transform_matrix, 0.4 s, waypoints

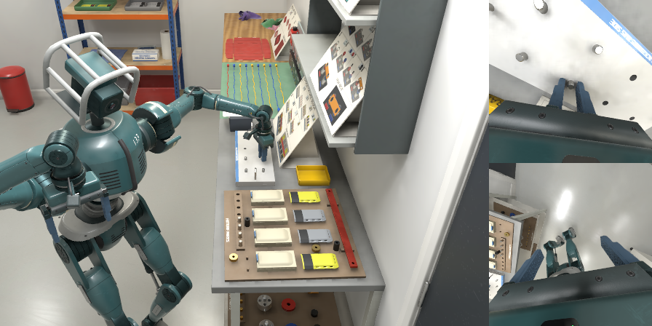R 349 -305 402, 0 1 -100, -30 -95 -1, 110. L 220 641 41, 0 0 -100, -84 54 0, 22. Base. Camera 1092 -703 1094, -48 67 -56, 81 59 1
right matrix: 0.955 -0.297 0.003 0.349 -0.297 -0.955 0.005 -0.305 0.001 -0.006 -1.000 0.402; gripper: 0.110
left matrix: -0.536 -0.844 -0.003 0.220 -0.844 0.536 0.002 0.641 0.000 0.004 -1.000 0.041; gripper: 0.022
base: 0.000 0.000 0.000

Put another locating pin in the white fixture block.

right matrix: 0.958 -0.285 0.005 0.349 -0.285 -0.958 -0.002 -0.305 0.006 0.000 -1.000 0.402
left matrix: -0.539 -0.842 0.004 0.224 -0.842 0.539 0.002 0.619 -0.004 -0.003 -1.000 0.091
